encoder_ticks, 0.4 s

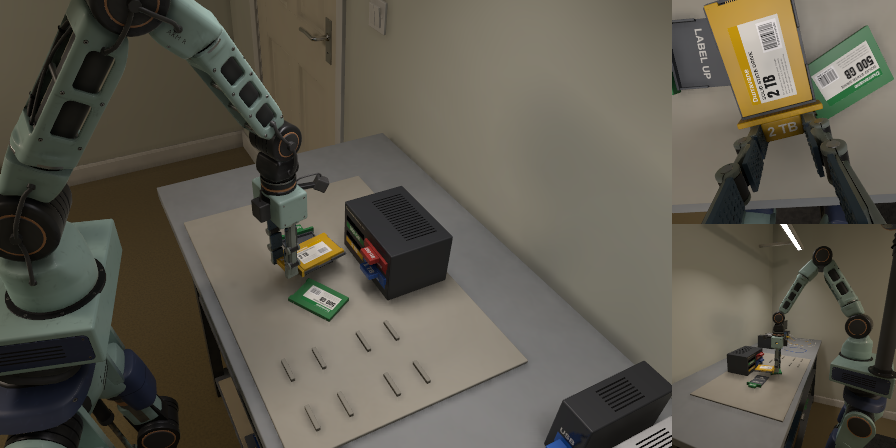R joints 1 28 21 124 -19 30 8, 403 121 75, 0 1 -100, 45 -90 -1, 39. Torso joints 442. Base. Camera 341 -728 846, 15 77 -62, 98 -19 1
2059,2366,2292,3464,1831,2393,2143,39,442,0,0,2048

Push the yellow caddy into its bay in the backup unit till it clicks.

2035,2386,2271,3415,1852,2416,2207,30,442,0,0,2048
